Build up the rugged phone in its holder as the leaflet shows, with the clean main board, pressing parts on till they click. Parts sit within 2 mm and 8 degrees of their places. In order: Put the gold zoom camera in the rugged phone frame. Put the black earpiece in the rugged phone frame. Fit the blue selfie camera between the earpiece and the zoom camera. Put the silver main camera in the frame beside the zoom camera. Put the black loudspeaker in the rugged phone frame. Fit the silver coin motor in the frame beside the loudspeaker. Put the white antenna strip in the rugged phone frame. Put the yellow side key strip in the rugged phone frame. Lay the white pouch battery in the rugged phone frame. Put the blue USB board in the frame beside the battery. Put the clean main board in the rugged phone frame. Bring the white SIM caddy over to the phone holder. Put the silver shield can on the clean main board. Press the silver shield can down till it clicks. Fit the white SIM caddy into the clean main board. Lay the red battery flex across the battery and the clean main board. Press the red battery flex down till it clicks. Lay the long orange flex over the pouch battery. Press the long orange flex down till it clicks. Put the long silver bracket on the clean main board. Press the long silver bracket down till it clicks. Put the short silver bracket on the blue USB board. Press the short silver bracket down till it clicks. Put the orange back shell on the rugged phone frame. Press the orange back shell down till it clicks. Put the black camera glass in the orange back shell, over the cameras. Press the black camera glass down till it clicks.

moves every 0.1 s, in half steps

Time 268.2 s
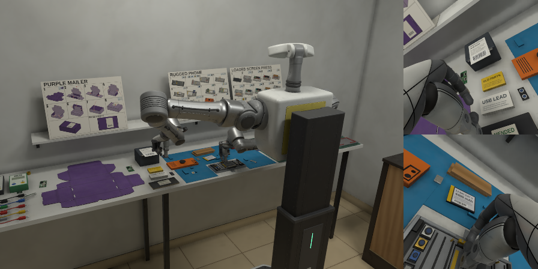C521 R538723713500600500466500594000t519544623i520559624m507548569r489546562e633686709 L454691655501600500565500424004t517464622i519434624m507453580r489457571e460596558

Re502496506
R509504499
R509502499
R509502499
R506500498
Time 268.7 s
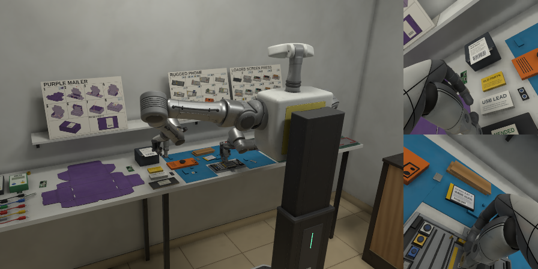C521 R540724712500600500466500594000t519544623i520559624m507548569r489546562e634686710 L454691655501600500566499424004t517464622i519434624m507453580r489457571e460596558

hold
hold
R499500498
R498500497
R498500497
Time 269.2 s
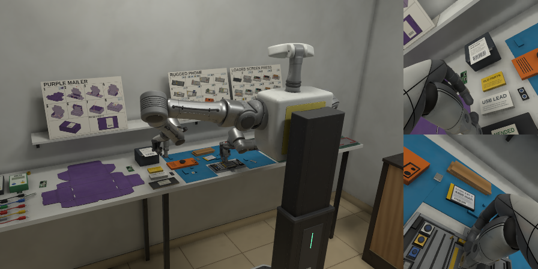C521 R539724712500600500466500594000t519544623i520559624m507548569r489546562e634686710 L454691655501600500565500424004t517464622i519434624m507453580r489457571e460596558

R498500497
R499500498
R502500499
hold
R503500501
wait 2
Rt501503499i500497499
Rt500499500i500499500
Ri500501500
Rt500499500
Rt500499500i500502500
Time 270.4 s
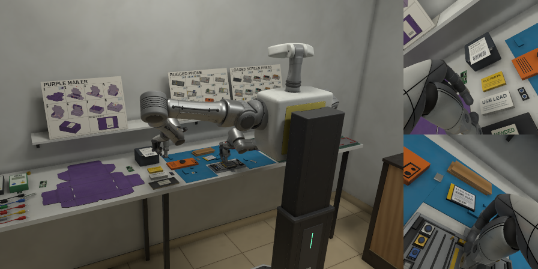C521 R539724712500600500466500594000t518543623i520560624m507548569r489546562e634686710 L454691655501600500565499424004t517464622i519434624m507453580r489457571e460596558

Rt500498500i500502500
Rt499494500i499505500m500500501
Rt499493500i499505500m500499505r500499504
Rm500499507r500499506
Rt500498500m500499507r500499506
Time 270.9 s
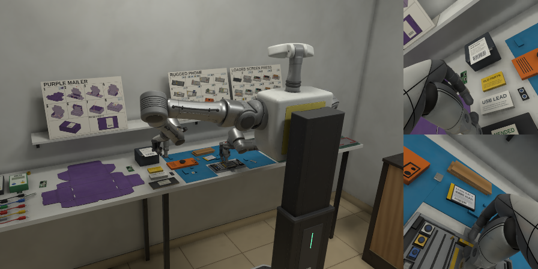C521 R539724712500600500466500594004t517536623i519566624m507547575r489544567e634686710 L454691655501600500565500424004t517464622i519434624m507453580r489457571e460596558

R502492499m500500505r500499505
R502482499
R507468500m500501502r500499502
R514454503r500500501
R518452505
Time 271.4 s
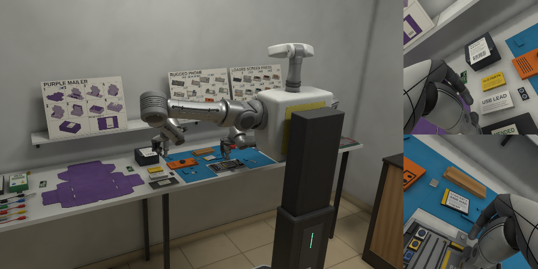C521 R541717713500600500466500594004t517536623i519566624m507547579r489543571e634685711 L454691655501600500565499424004t517464622i519434624m507453580r489457571e460596558

R519460507m500500501
R516474506e504488514
R509488503
hold
hold
hold
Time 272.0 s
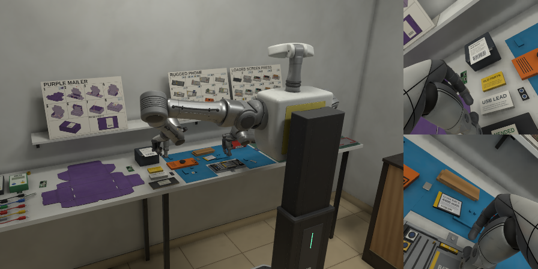C521 R543713714500600500466500594004t517536623i519566624m507547580r489544571e635683713 L454691655501600500565499424004t517464622i519434624m507453580r489457571e460596558

R493494507500496500500t499497500i499503500
R481492518500492500500t499494500i499506500
R465494531500488500500t499491500i499509500
R453498538501482502500t498489499i498510499
R441500549501478502500t498489499i498510499
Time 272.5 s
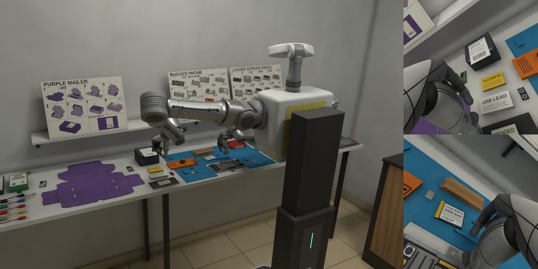C521 R536712720501600500457500590018t516527622i517575624m507547580r489544571e631680716 L454691655501600500566500424004t517464622i519434624m507453580r489457571e460596558

R435502553501476502500t498490502i499509502e468460528
R440504550501478502500e468462524
R450506543499482503500e472472516
R465510531499488503500i500501500e481484508
R480510521501492504500
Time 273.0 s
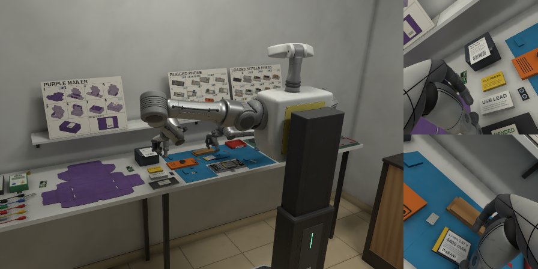C521 R521714731501600500443501582032t514517624i516584626m507547580r489544571e624671721 L454691655501600500566499424004t517464622i519434624m507453580r489457571e460596558

R494508509
R499502503501498502500
R502498499
hold
R502500499
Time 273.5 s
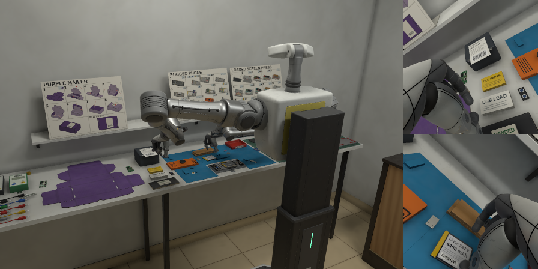C521 R519715733500600500441500581032t514517624i516584625m507547580r489544571e624671721 L454691655501600500565500424004t517464622i519434624m507453580r489457571e460596558

R498510497
R493522493
R492530491
R493534493
R498534497
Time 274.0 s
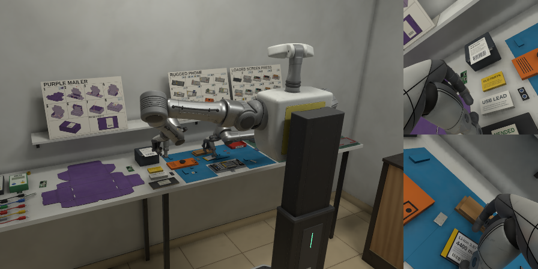C521 R517722732501600500441500581032t514517624i516584625m507547580r489544571e622674718 L454691655501600500566500424004t517464622i519434624m507453580r489457571e460596558

R502528499
R503520498
R504512499
R502506499
R502500499
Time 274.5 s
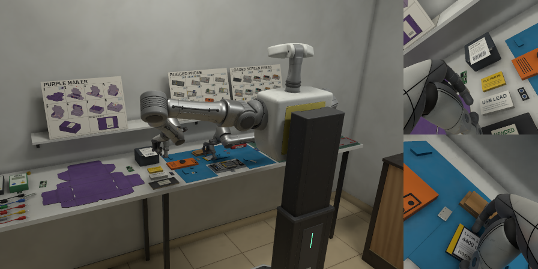C521 R517727732500600500441500581032t514517624i516584625m507547580r489544571e622676717 L454691655501600500565500424004t517464622i519434624m507453580r489457571e460596558

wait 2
Rt500501498i500498498
Rt501504498i500495498
Rt501504498
Rt501503499i501496499
Rt499500501i500498500
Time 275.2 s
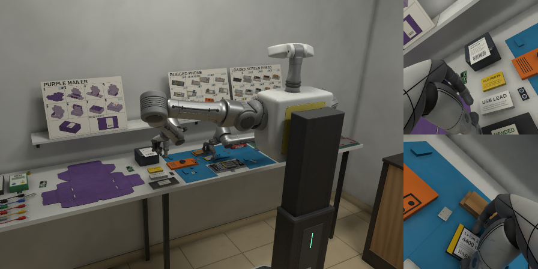C521 R517727732500600500441500581028t515519622i517581624m507547580r489544571e622676716 L454691655501600500565500424004t517464622i519434624m507453580r489457571e460596558

Rt500503501i501495499m500500498r500500498
Rt500505500i501494498m500500496r500500497
Rt500505499r500500497
Rt500506499m500500497r500500497
Rt500506499m500500497r500500497
Rt500506499m500500497r500500497
